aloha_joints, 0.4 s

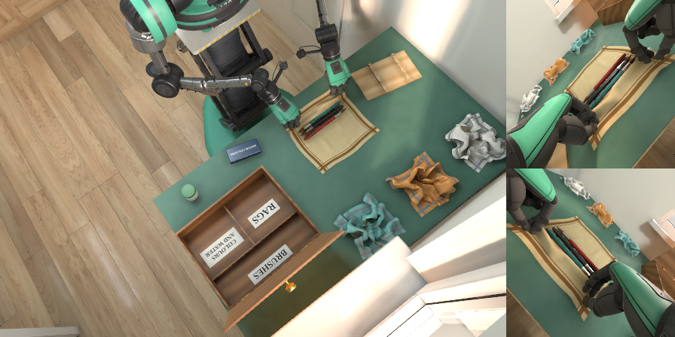R joints 5 12 -44 109 -9 -71 32, 384 13 826, 1 -1 -100, 97 26 0, 3, tips 14 38 124, 25 56 126, 5 56 126, -10 40 65, -21 39 58. L joints -11 40 -17 120 20 -56 18, 384 208 824, 0 2 -100, -96 26 0, 0, tips 17 -46 122, 25 -55 126, 6 -49 123, -10 -41 63, -22 -40 57. Torso joints 344. Base. Camera 946 -360 2203, -34 11 -93, 59 80 -12
[-0.192, 0.692, -0.294, 2.087, 0.351, -0.983, 0.323, 0.00, 0.017, -0.046, 0.122, 0.025, -0.055, 0.126, 0.006, -0.049, 0.123, -0.010, -0.041, 0.063, -0.022, -0.040, 0.057, 0.087, 0.205, -0.763, 1.897, -0.158, -1.231, 0.563, 0.03, 0.014, 0.038, 0.124, 0.025, 0.056, 0.126, 0.005, 0.056, 0.126, -0.010, 0.040, 0.065, -0.021, 0.039, 0.058, 0.344, 0.000, 0.000, 0.000]

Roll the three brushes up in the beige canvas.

[-0.202, 0.695, -0.290, 2.096, 0.349, -0.982, 0.326, 0.14, 0.014, -0.031, 0.124, 0.024, -0.063, 0.126, 0.006, -0.063, 0.126, -0.010, -0.041, 0.065, -0.022, -0.040, 0.058, 0.076, 0.210, -0.767, 1.909, -0.166, -1.232, 0.568, 0.16, 0.015, 0.030, 0.125, 0.024, 0.063, 0.125, 0.006, 0.064, 0.125, -0.010, 0.040, 0.065, -0.021, 0.039, 0.059, 0.344, 0.000, 0.000, 0.000]
